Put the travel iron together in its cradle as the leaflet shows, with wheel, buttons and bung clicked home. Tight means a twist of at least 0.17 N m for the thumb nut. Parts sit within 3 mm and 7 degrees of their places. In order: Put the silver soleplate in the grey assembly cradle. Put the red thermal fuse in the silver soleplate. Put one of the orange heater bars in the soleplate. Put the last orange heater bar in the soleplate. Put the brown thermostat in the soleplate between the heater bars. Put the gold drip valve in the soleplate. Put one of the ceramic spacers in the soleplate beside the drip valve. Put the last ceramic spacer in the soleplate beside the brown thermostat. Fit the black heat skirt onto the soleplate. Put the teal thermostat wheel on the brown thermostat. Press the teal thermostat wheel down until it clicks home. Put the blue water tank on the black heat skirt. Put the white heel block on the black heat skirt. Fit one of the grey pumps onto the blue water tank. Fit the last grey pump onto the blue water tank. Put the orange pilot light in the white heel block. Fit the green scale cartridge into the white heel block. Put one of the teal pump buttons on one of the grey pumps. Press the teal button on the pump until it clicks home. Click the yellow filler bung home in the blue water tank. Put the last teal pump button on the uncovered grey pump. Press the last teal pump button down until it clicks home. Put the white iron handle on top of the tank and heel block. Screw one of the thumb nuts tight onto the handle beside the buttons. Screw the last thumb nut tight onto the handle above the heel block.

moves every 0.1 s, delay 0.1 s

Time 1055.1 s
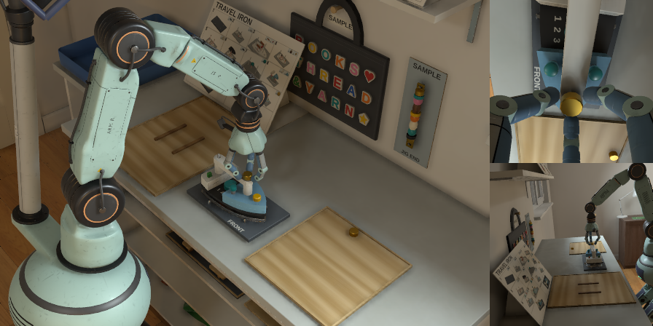C539 R504783592500600501587499548030t500477647i520511647m480512646e440670560

R500500500499445500500
R500500500499446500500
R500500500500446500500
R500500500500445500500
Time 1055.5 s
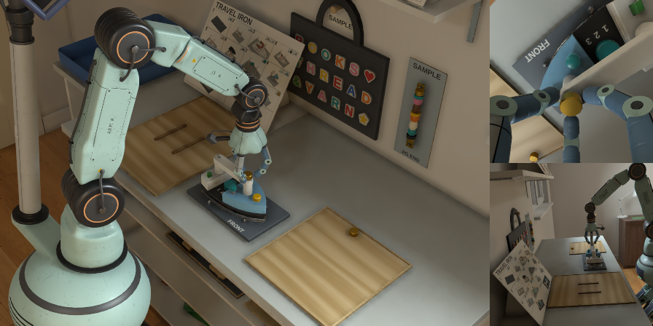C539 R504783592500600500524500597030t500477647i520511647m480512646e440670560

R500500500500445500500
R500500500500445500500
R500500500500446500500
R500500500500445500500
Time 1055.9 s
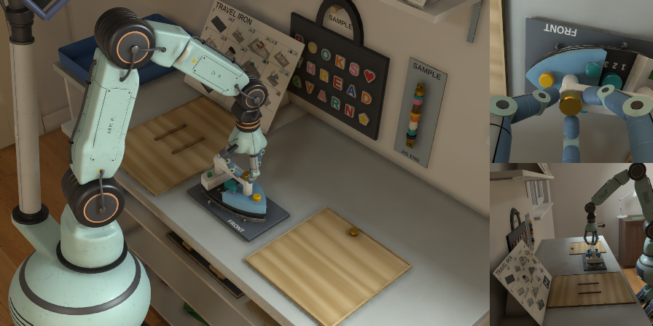C539 R504783591500600500437500578030t500477647i520511647m480512646e440670560

R500500500500446500500
R500500500500446499500
R500500500500446499500
R500500500500450500500
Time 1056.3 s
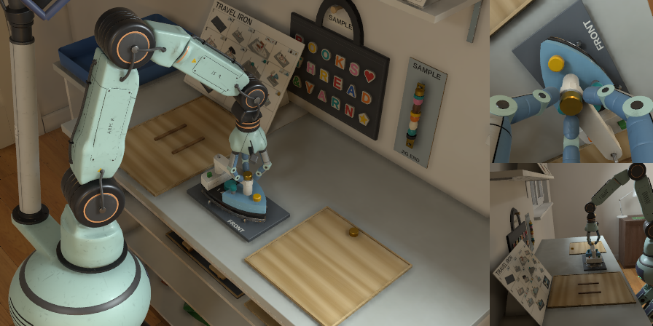C539 R504783591501600501402501518030t500477647i520511647m480512646e440670560

R500500500500468500500
hold
R500500500500498500500
hold
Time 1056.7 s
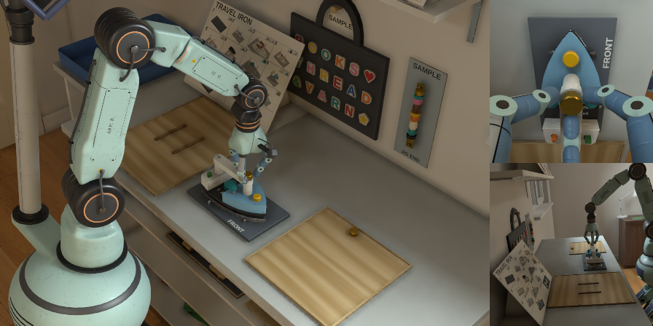C539 R504783591501600501402501480030t500477647i520511647m480512646e440670560

hold
R500500500500502500500t500505500i496498500m504498500
R500500500499504500500
R500500500499506500500t500505500i496497500m504498500
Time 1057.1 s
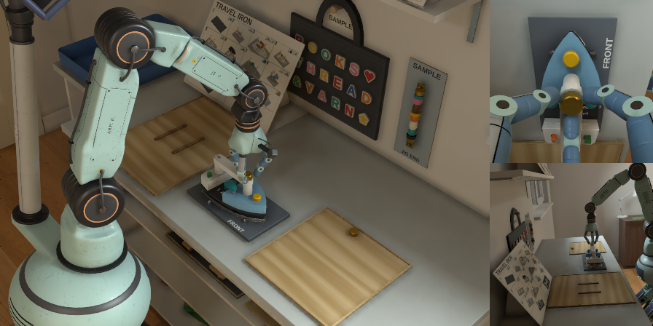C539 R504783591501600500402501481026t500480647i518511647m481511646e440670560

R500500500500510500500t500500499i496497500m504498500
R500500500500527500500t500502499i498499499m501499499
R500501500500545500500t500505498i493497497m505497498
R500501500500553500500t500509497i489496494m509494495
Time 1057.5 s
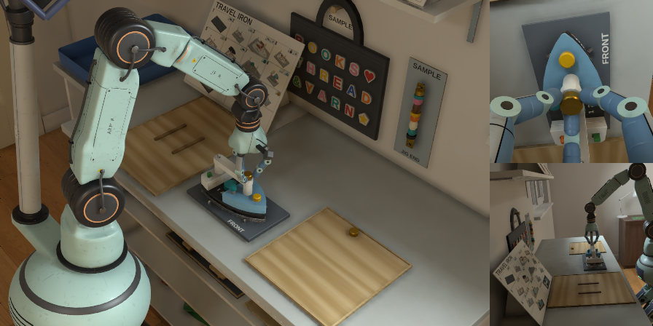C539 R504783591501600500402501521022t500481646i517509647m484510646e440670560

R500500500500554500500t500510496i487494493m510493494
R500500500500555500500
R500500500500555500500
R500500500500555500500i488495494
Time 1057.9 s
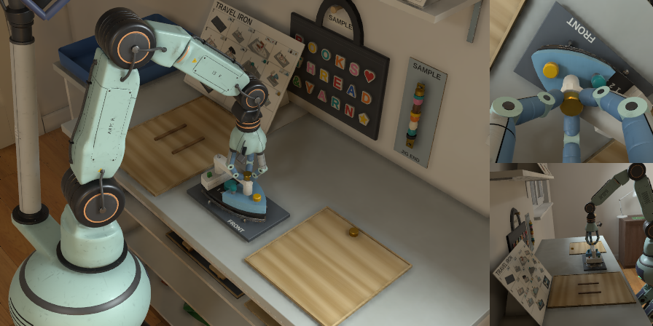C539 R504783591500600500448500585020t500482646i516509646m485509646e441670560

R500500500500555500500
R500500500501554500500
R500500500501555500500
R500500500500555500500
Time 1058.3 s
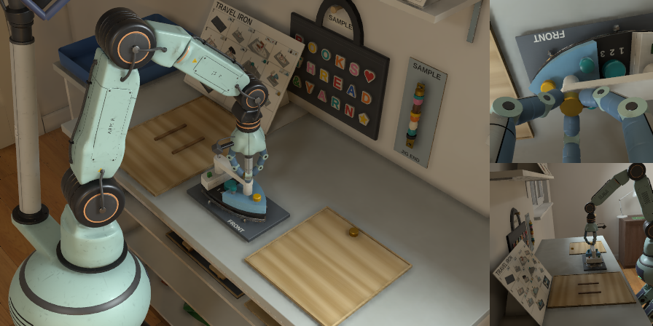C539 R504783591500600500517500599020t500482646i516509646m485509646e441670560

R500500500500555500500
R500499500500555500500
R500499500500554500500
R500500500500554500500
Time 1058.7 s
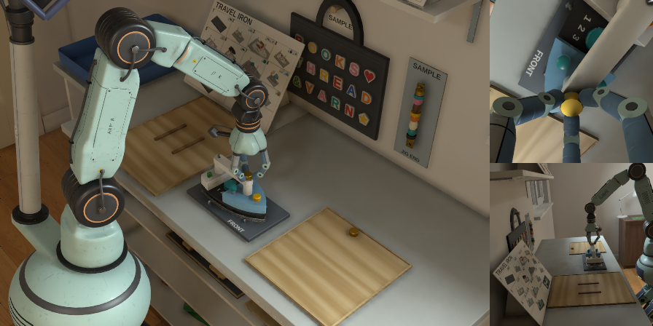C539 R504783591500600500584500554020t500482646i516509646m485509646e441670560

R500500500500555500500
R500500500500555500500
R500499500500555500500
R500499500500555499500
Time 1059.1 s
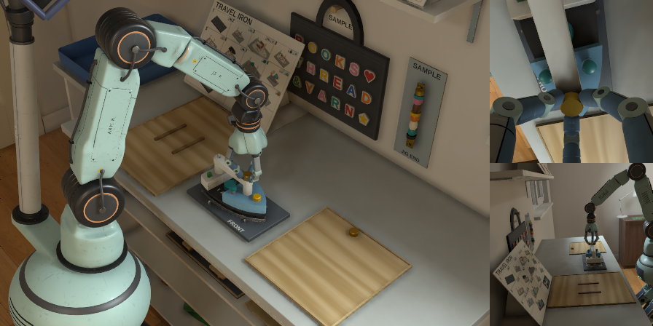C539 R504784591500600500597500477020t500483646i516509646m484509646e441670560

R500500500500555499500
R500500500500555500500
R500499500501555500500
R500499500500554500500
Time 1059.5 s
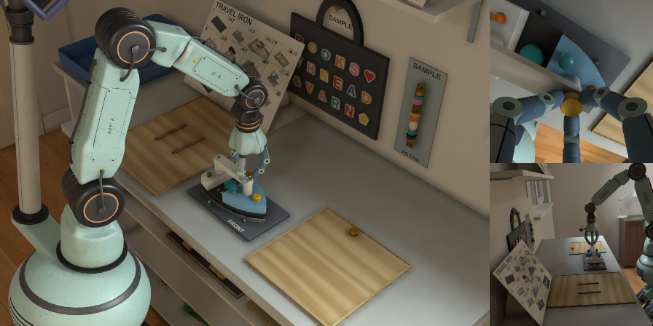C539 R504784591500600500549500413020t500483646i516509646m484509646e440670560

R500500500500554500500
R500500500500555500500
R500499500500554500500m510492495
R500499500500554500500
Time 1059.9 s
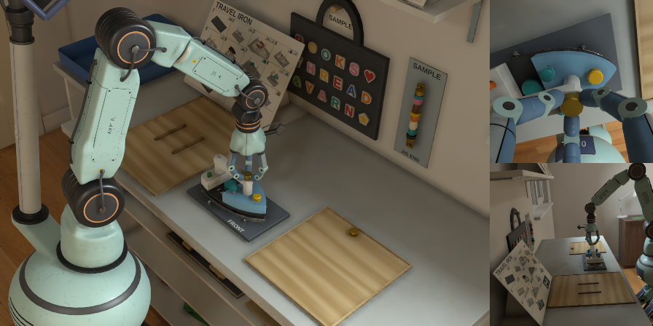C539 R504784591501600501470501405020t500483646i516509646m484509646e441670560

R499500500500552500500
R499500500500533500500
hold
hold
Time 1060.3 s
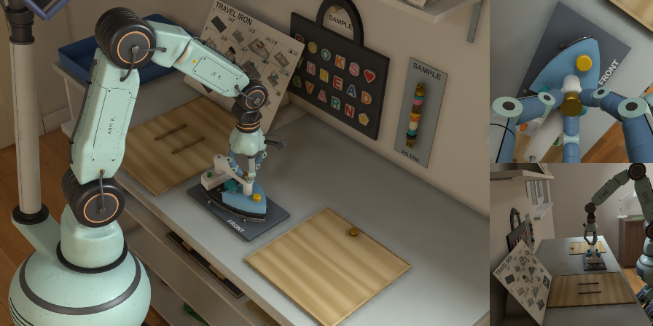C539 R504784591501600500422501438020t500482646i516509646m484509646e440670560

Rt500506498i491497496m506495497
Rt500504498i494498497m505496497
R500499500500499500500t500502499i498499499m502499499
R500499500500497500500t500499500i501500500m499500500
R500499500500494500500t500497500i502501500m497501500
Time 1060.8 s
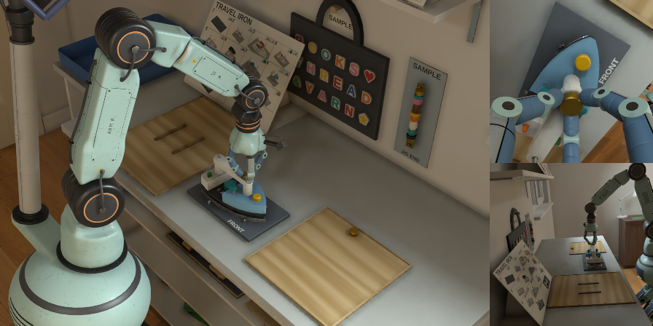C539 R504783591501600500423501437022t500482646i516509646m484509646e440670560

R500499500500488500500i502501500m497501500
R500500500500471500500i502501500m498501500
R500500500500455500500t500499500
R500500500500448500500t500499500i501501500
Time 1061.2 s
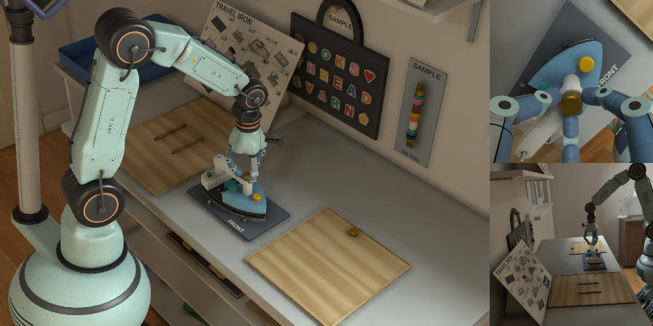C539 R504783591501600500447501415027t500479646i519511647m481510646e440670560

R500500500500446500500t500499500m500501500
R500500500500446500500t500499500m499501500
R500500500500445500500t500499500
R500500500500446500500
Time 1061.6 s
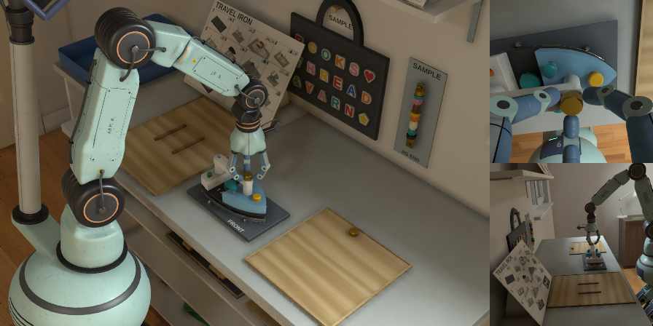C539 R504783591500600500534500406029t500478646i519511647m480511646e440670560

R500500500500445500500
R500500500500445500500
R500500500500446500500
R500500500500445500500
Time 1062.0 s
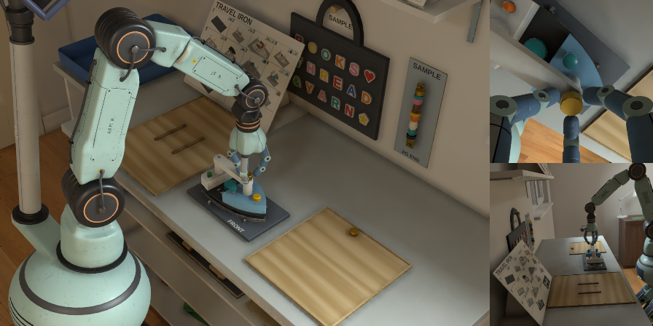C539 R504783591500600500588500452030t500477646i519511647m480511646e440670560

R500500500500446500500
R500500500500445500500
R500500500500445500500
R500500500500445500500
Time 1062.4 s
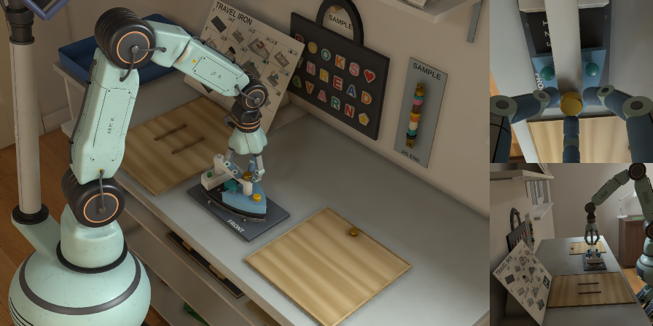C539 R504783591500600501595499530030t500477646i519511647m480511646e440670560

R500500500500445500500
R500500500500446500500
R500500500500446500500
R500500500499445500500
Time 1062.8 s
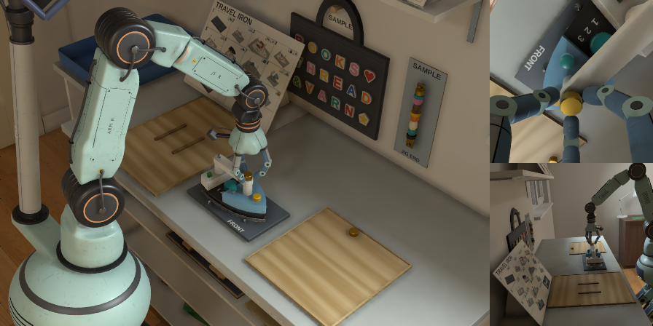C539 R504783591500600501534499594030t500477646i519511647m480511646e440670560

R500500500499445500500
R500500500500445500500
R500500500500446500500
R500500500500446500500
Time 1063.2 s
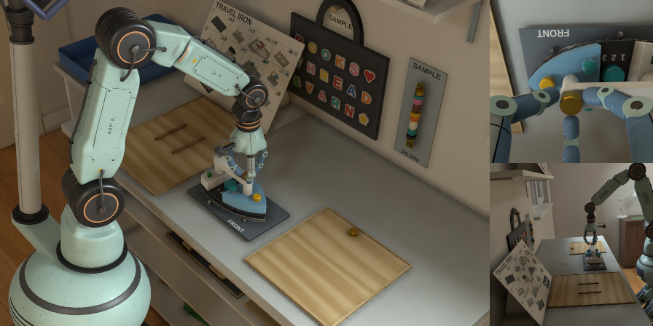C539 R504783591500600500454500589030t500477646i519511647m480511646e440670560

R500500500500446500500
R500501500500446500500
R500500500500446500500
R500500500500446500500
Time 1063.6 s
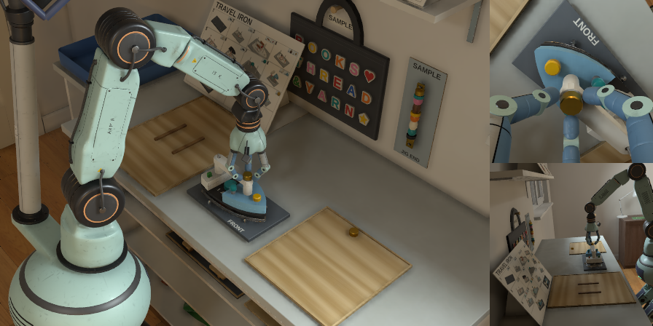C539 R504783591500600500404500528030t500477646i519511647m480511646e441670560

R500500500500449500500
R500500500500469500500
hold
R500500499500498499500
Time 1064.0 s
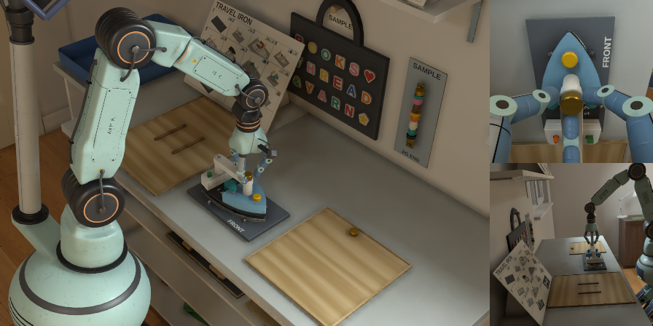C539 R504783591500600500402500480030t500477646i519511647m480511646e441670560

hold
R500500500500500500500
Rt500505500i496497500m504498500
R500500501500502500500
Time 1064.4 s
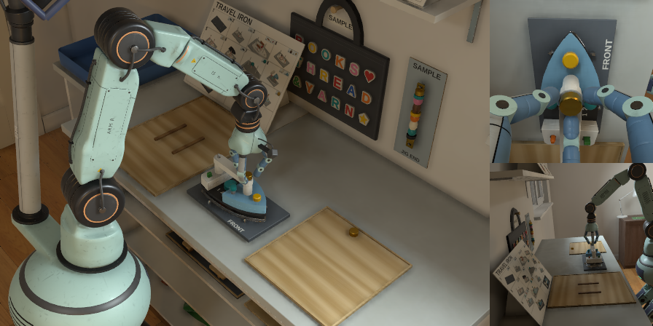C539 R504783591501600500402501479029t500477646i519511647m480511646e440670560

R499499501501504500500t500505500i496497500
R499499500501506500500t500501500i499500500m504498500
R500500500500510500500t500500499m504498500
R500500500500527501500t500505498i494497497m504498498
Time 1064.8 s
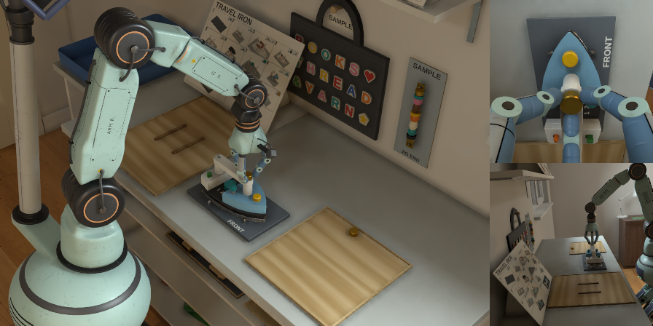C539 R504783591501600501401501489023t500480647i517509647m484510647e440670560

R500500500500545500500t500509497i490495495m507496496
R500500500500553500500t500509497i490494495m506494496
R499500500500555500500t500509496i489494495m507493495
R500500500500554500500m508493495
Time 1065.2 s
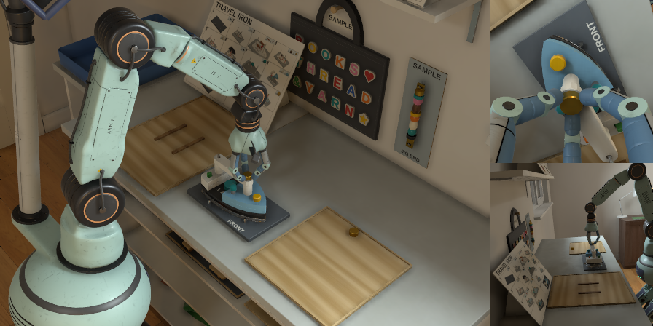C539 R504783591501600501413500550020t500482647i516509646m485510646e440670560

R500499500500555500500t500510496i489494495m509493495
R500499500500555500500
R500500500500554500500
R499500500501555500500m510492495
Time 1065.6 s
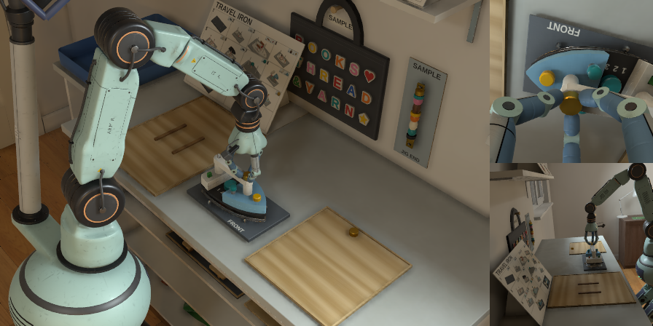C539 R504783591501600500486500599020t500482647i515509646m485510646e440670560

R499499500501556500500
R500499500500555500500
R500500500500555500500
R500500500500554500500i490492494m510492494
